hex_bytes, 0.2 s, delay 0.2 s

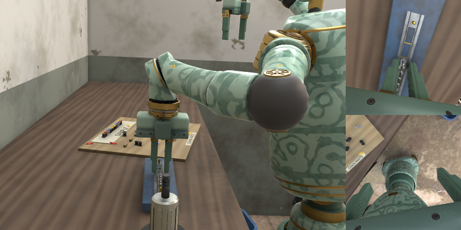R 212 33 1343, 0 100 0, 59 0 81, 110. L -13 312 804, -1 100 1, 100 1 6, 16. Camera 1205, 1 23 97, 100 -5 0

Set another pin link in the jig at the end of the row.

80180180080080080100088081278780180183BDA7
